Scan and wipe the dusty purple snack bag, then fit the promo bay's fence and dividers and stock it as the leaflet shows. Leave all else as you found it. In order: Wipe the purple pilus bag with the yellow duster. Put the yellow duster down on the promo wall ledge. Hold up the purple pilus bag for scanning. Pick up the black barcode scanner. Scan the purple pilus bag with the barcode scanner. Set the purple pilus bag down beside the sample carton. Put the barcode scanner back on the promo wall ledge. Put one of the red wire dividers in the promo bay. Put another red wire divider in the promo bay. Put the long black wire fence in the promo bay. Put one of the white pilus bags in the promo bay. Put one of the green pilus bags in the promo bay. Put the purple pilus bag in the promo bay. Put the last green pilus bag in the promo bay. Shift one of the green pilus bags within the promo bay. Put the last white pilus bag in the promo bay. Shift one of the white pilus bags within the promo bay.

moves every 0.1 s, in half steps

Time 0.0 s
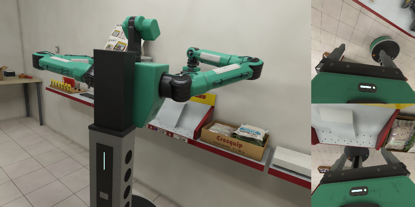C515 R561549566499600499593500464110e627508501 L384579623500600500593500464110e324524552

R500498497 L500498497
E510492
E535472
E566447
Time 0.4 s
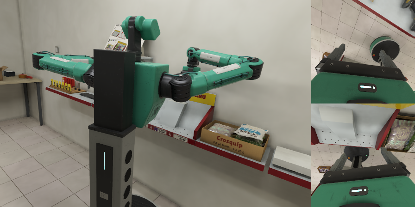C515 R561549566499600499593500464110e627508502 L384579623500600500593500464110e324524552

E591428
R501500497 E595425
E578439
hold
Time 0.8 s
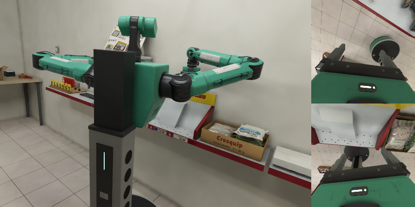C515 R561549566499600499593500464110e627508502 L384579623500600500593500464110e324524552

hold
hold
hold
hold
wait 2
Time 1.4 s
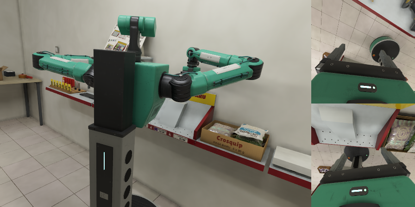C515 R561549566499600499593500464110e627508502 L384579623500600500593500464110e324524552

B499498497
B495489487
B488475472
B481463458
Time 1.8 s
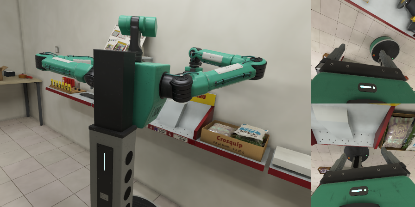C515 R564549562500600499592499462110e631508491 L389580624501600500592499461110e330524554

B476454448
B474450443
B474452444
B478458451
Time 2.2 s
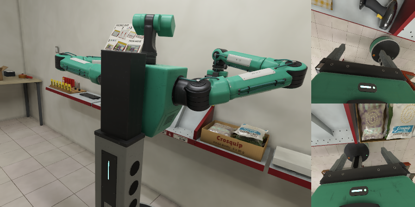C515 R594550523499600500584501446110e645508448 L432579615500600501584500446110e358524557

B484468463
B491482478
hold
hold
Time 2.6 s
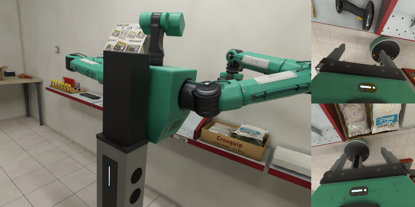C515 R604550507499600500580501440110e649508428 L449579610500600501580501440110e371525558

hold
hold
hold
hold
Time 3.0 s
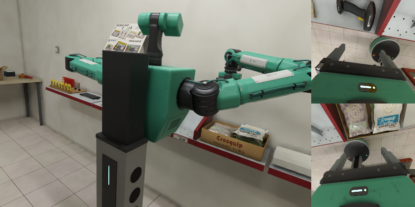C515 R603549508499600499580500440110e649508428 L448579611500600500580500440110e371524558

hold
hold
hold
hold
